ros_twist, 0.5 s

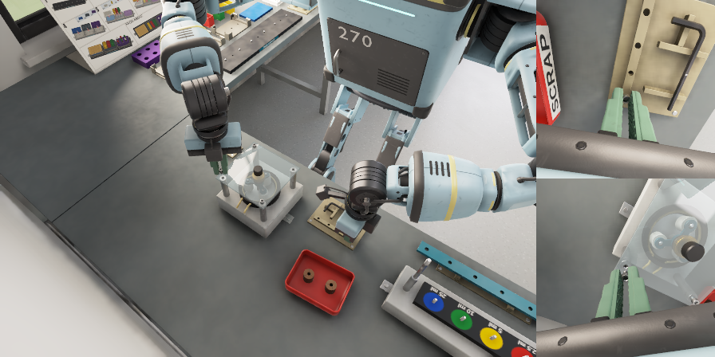R 552 -131 158, 0 0 -100, -65 76 0, 9. L 456 175 26, 0 0 -100, -100 2 0, 9. Base. Camera 872 272 781, -46 -38 -80, -60 80 -3

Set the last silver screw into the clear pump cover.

right_twist: {linear: {x: 0.000, y: 0.000, z: 0.000}, angular: {x: 0.00, y: 0.00, z: 0.00}}
right_gripper: {position: 0.000}
left_twist: {linear: {x: 0.001, y: -0.003, z: 0.026}, angular: {x: 0.00, y: 0.00, z: 0.04}}
left_gripper: {position: 0.000}
cmd_vel: {linear: {x: 0.000, y: 0.000}, angular: {z: 0.000}}
